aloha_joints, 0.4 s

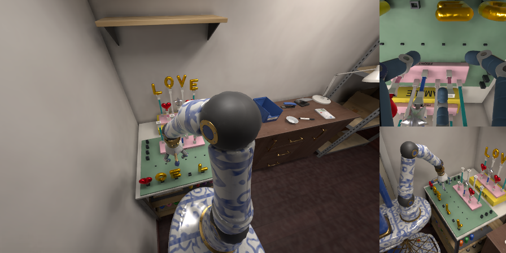R joints -16 11 5 130 -13 30 -28, 419 115 197, 20 -2 -98, 49 87 8, 72, tips 0 -44 146, 38 22 146, -38 22 146. Torso joints 587. Base. Head -14 45. Camera 18 131 814, 69 -17 -71, -24 -97 0
[-0.282, 0.189, 0.095, 2.269, -0.222, 0.516, -0.487, 0.50, 0.000, -0.044, 0.146, 0.038, 0.022, 0.146, -0.038, 0.022, 0.146, 0.587, 0.000, 0.000, 0.000, -0.245, 0.787]

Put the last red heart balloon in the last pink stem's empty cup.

[-0.518, 0.290, 0.127, 2.228, -0.316, 0.502, -0.137, 0.50, 0.000, -0.044, 0.146, 0.038, 0.022, 0.146, -0.038, 0.022, 0.146, 0.587, 0.000, 0.000, 0.000, -0.245, 0.787]
